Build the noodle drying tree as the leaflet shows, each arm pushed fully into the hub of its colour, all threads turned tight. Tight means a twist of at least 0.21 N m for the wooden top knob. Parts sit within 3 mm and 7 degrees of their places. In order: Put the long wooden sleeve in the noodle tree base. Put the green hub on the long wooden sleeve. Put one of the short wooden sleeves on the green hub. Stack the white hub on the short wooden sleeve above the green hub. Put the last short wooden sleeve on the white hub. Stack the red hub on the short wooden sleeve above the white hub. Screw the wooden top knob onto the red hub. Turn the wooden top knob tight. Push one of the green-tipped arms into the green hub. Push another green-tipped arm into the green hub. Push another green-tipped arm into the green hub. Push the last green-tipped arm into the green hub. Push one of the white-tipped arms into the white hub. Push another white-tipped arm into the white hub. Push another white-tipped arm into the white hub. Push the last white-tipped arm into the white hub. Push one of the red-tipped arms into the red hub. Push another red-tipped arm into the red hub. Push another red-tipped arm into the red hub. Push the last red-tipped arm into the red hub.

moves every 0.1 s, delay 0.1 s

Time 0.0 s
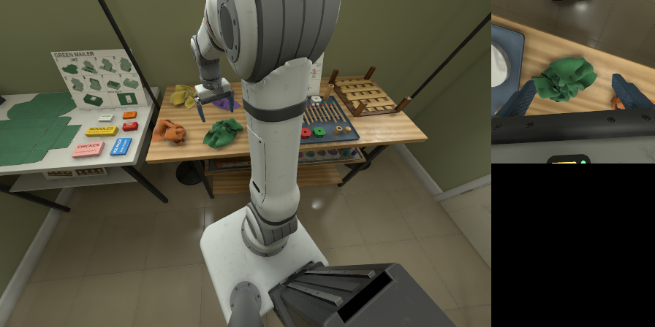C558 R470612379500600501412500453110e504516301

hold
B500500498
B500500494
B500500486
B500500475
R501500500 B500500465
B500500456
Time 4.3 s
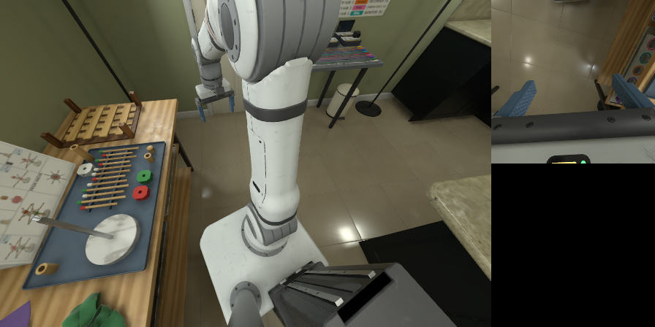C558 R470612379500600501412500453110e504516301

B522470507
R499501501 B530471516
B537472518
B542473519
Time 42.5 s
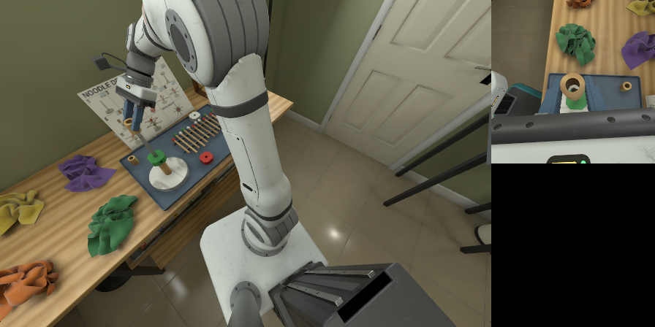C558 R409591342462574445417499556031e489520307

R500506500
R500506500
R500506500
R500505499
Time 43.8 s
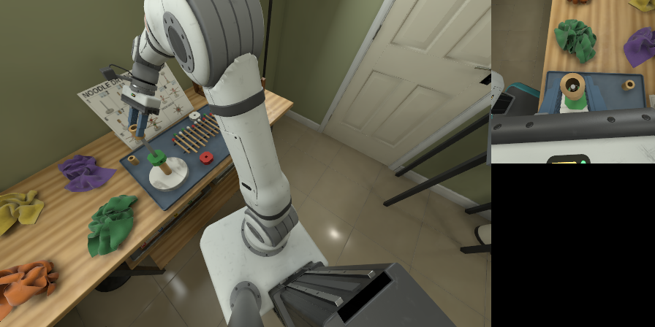C558 R409599342462575445417499556031e488521309

R499532500
R500533499
R500532500
R501532500
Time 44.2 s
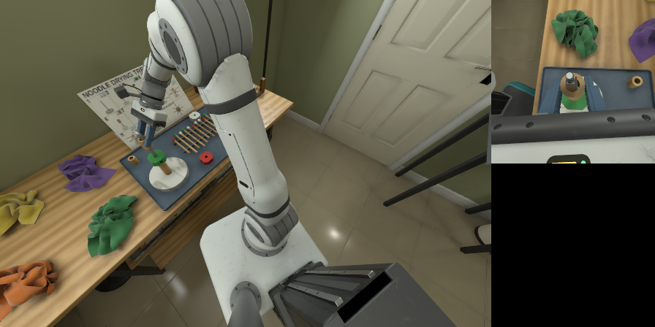C558 R409612341462574445417499556031e485523312

R500531500
R500527500
R500520500
R501511500
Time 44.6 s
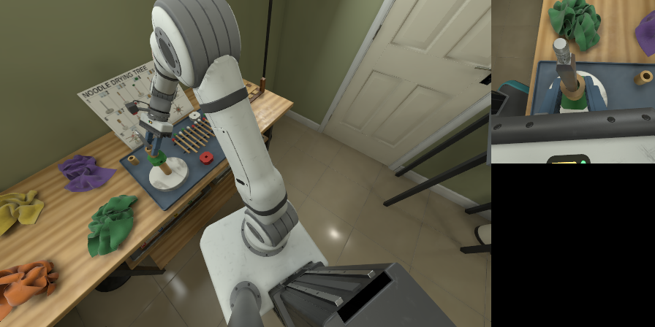C558 R409624342462574445417499556031e481526317

hold
hold
R500500500
R500500500500500500540
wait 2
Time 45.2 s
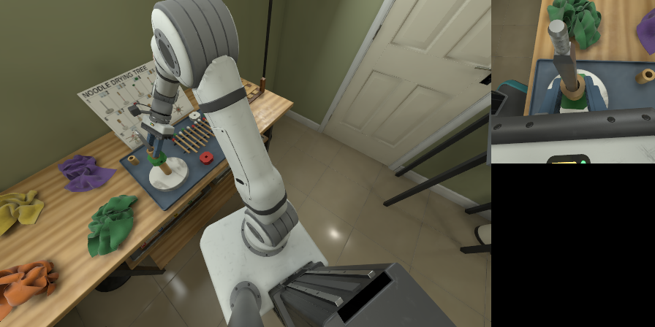C558 R409625342462574445417499556031e480527318

hold
hold
hold
hold
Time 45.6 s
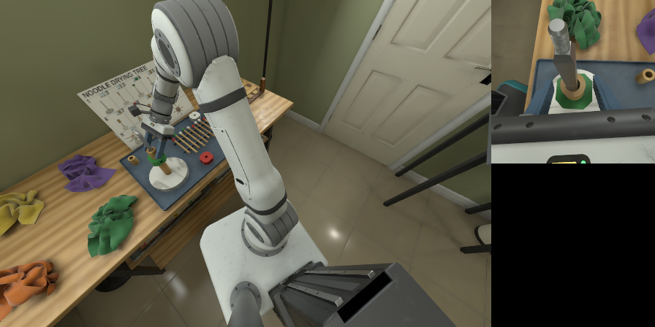C558 R409625342462574445417499556061e480527318

hold
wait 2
R501498501
R504489505
R507481511
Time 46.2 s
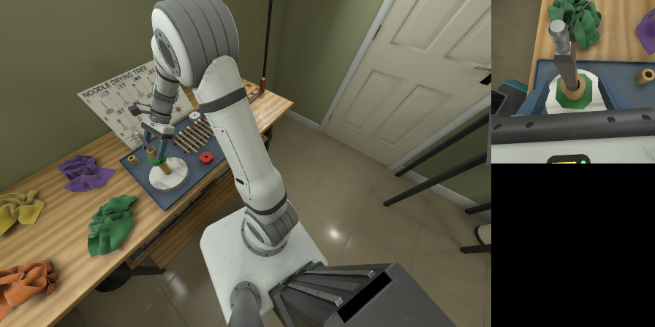C558 R409625342462574445417499556071e480527318

R508481517500503499500
R507487525501508499500
R508496541502517498500
R511503556503525498500
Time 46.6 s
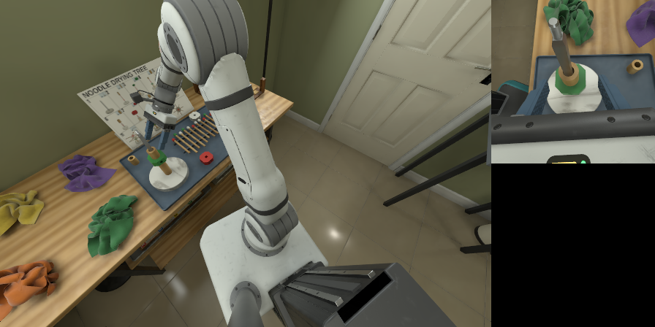C558 R412618350459575449421499562071e484525318

R512509567503531497500
R510513571502533497500
R507519571502534496500
R506524570502534496500
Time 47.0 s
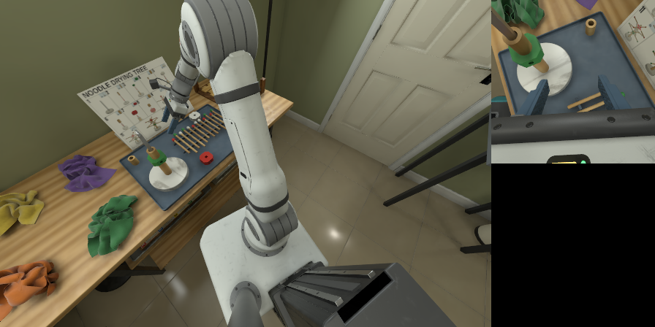C558 R417622377445578472454500589071e488527324

R504529569502535496500
R502532568501535497500
R502534567501536497500
R504535566501537497500
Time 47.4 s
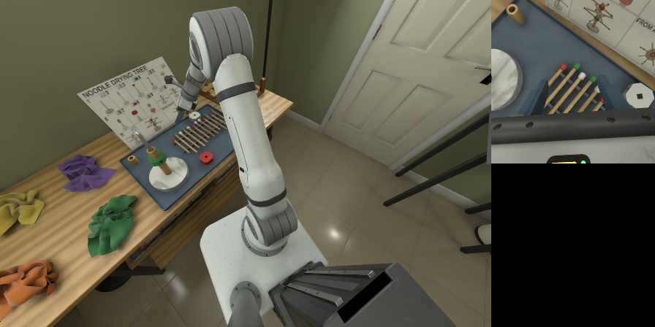C558 R418634405442581500501500600071e487534334

R506533565500537497500
R507532562500536497500
R506528554500531497500
R504524542500525498500
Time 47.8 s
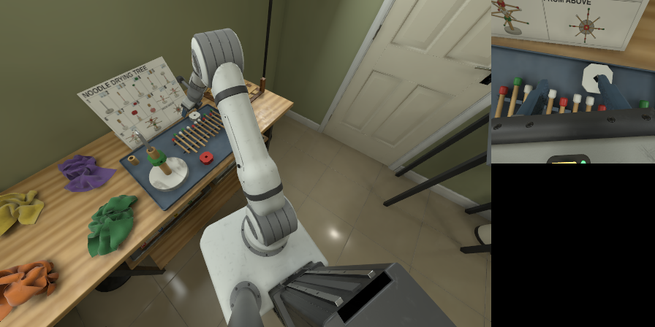C558 R421647431453584527549500587071e483544345

R503520526500516499500
R501518513500508500500
R500511504501503500500
R500504501
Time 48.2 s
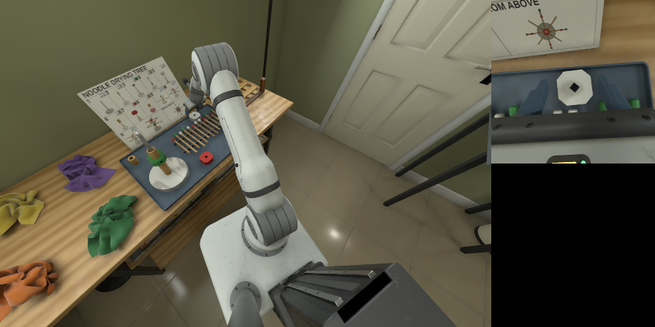C558 R422655441459585535565500576071e479553351

hold
hold
R500509500500498500500
R499518499500496499500
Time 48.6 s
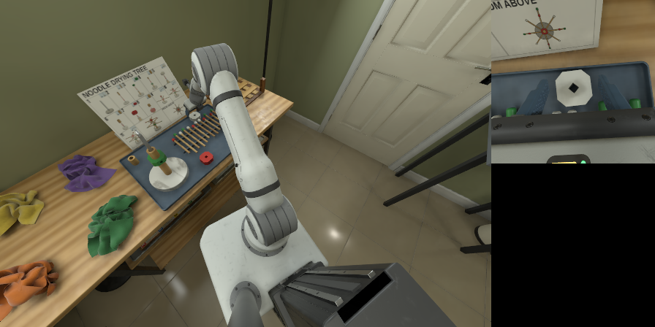C558 R422656441460584536565499576071e479553351

R500523499499496499500
R500520500
R501512500
hold
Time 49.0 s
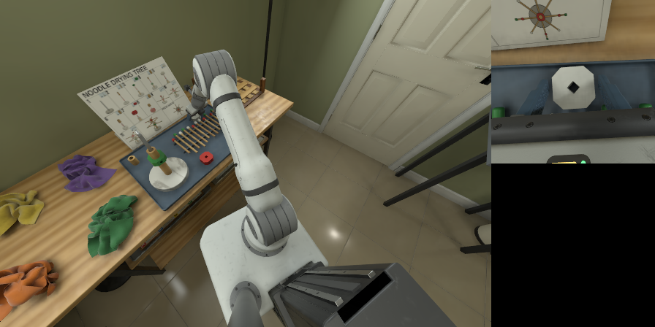C558 R422664441459585533562499578071e478558354

hold
hold
R500499500500500500460
R500500500500500500460
R500500500500500500460
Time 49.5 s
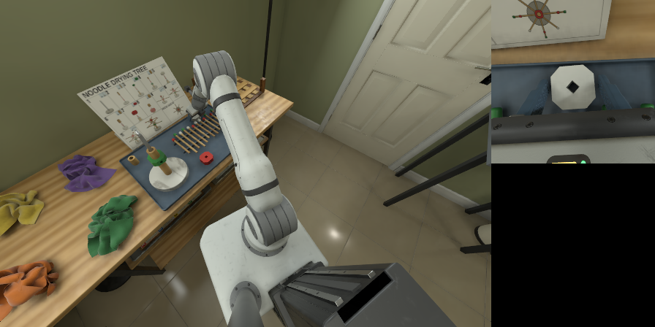C558 R422664441459585533562499578068e478558355

R500500500500500500460
R500499500500500500490
R500499500500500500490
R500494499500500500490
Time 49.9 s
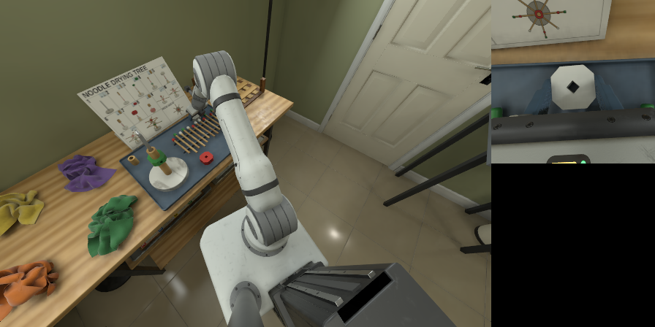C558 R422664441459585533562499578058e478558355

R499484496500499501500
R498471487501496501500
R498461473500492500500
R497454460500489499500
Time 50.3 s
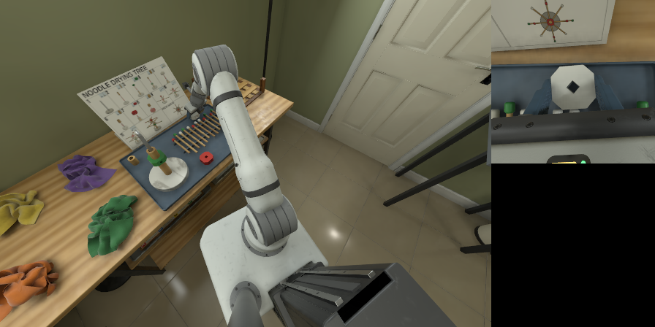C558 R422657437457584532559499581058e479554352

R495450452500488500500
R494449449500487500500
R495448448499487500500
R495448448499487500500
